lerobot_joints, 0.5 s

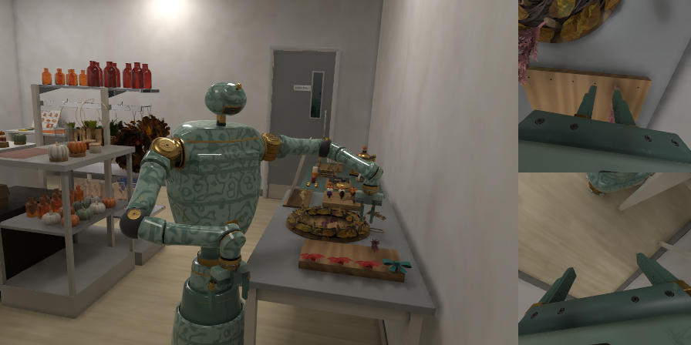R joints 54 39 -71 100 91 -104 89, 433 -194 29, 0 0 -100, 0 100 0, 110. L joints 71 86 -78 93 118 -90 -26, 388 536 149, 3 -7 -100, 84 53 -1, 30. Torso joints 375. Base. Camera 1323 -789 683, -77 60 -22, 61 79 4
{"right_j1.pos": 54.0, "right_j2.pos": 39.4, "right_j3.pos": -71.4, "right_j4.pos": 100.0, "right_j5.pos": 90.6, "right_j6.pos": -104.3, "right_j7.pos": 89.1, "right_grip.pos": 100, "left_j1.pos": 70.5, "left_j2.pos": 86.4, "left_j3.pos": -77.8, "left_j4.pos": 92.5, "left_j5.pos": 118.2, "left_j6.pos": -90.1, "left_j7.pos": -25.7, "left_grip.pos": 27, "t1.pos": 375.0, "forward.pos": 0.0, "left.pos": 0.0, "turn_left.pos": 0.0}

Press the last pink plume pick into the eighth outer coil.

{"right_j1.pos": 54.0, "right_j2.pos": 39.4, "right_j3.pos": -71.3, "right_j4.pos": 99.9, "right_j5.pos": 90.6, "right_j6.pos": -104.2, "right_j7.pos": 89.0, "right_grip.pos": 100, "left_j1.pos": 72.3, "left_j2.pos": 72.7, "left_j3.pos": -84.3, "left_j4.pos": 78.9, "left_j5.pos": 111.5, "left_j6.pos": -86.9, "left_j7.pos": -17.4, "left_grip.pos": 27, "t1.pos": 375.1, "forward.pos": -0.1, "left.pos": 0.0, "turn_left.pos": 0.0}
